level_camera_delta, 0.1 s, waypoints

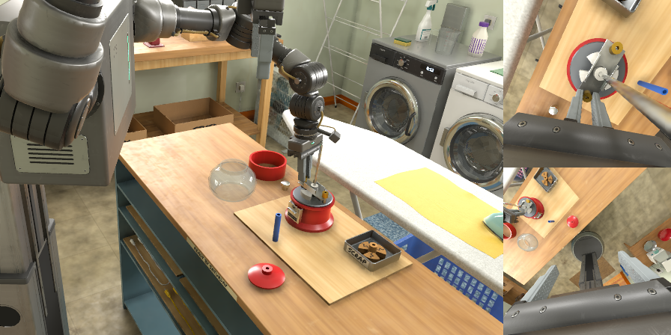R 35 248 824, 0 100 0, 7 0 -100, 110. L 211 696 1225, 10 99 -8, -63 0 -78, 17. Base. Camera 828, 4 49 87, 100 -8 0

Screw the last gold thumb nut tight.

R500501499500500500500 L500500501500532500495 B501500500
